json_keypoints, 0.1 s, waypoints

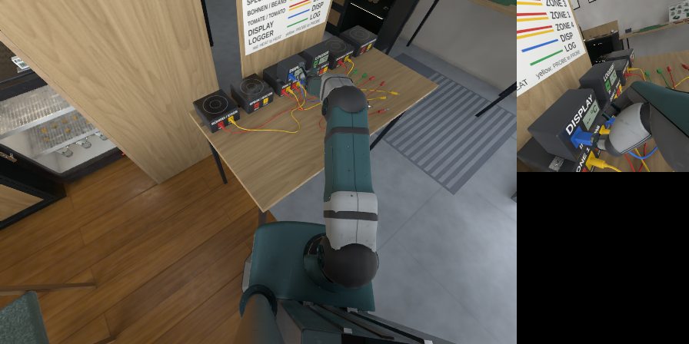R 896 85 951, 58 60 -56, 71 -71 -3, 5, tips 12 34 123, 15 63 126, 6 45 63. Base. Head 7 62. Camera 4 181 1579, 47 6 -88, 12 -99 0
{"arm": {"points": [827.1, 13.6, 1017.4, 887.5, 94.3, 951.1, 905.4, 76.3, 950.4], "thumb": [11.9, 33.6, 122.9], "index": [15.3, 63.3, 125.6], "middle": [6.2, 44.6, 63.2]}, "base": [0.0, 0.0, 0.000], "head": [0.120, 1.083]}

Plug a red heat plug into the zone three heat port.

{"arm": {"points": [806.1, 12.8, 1051.8, 858.8, 90.9, 976.2, 878.9, 72.4, 976.1], "thumb": [14.4, 30.4, 124.0], "index": [15.3, 63.5, 125.5], "middle": [6.2, 43.6, 67.2]}, "base": [0.2, 0.0, 0.001], "head": [0.126, 1.083]}
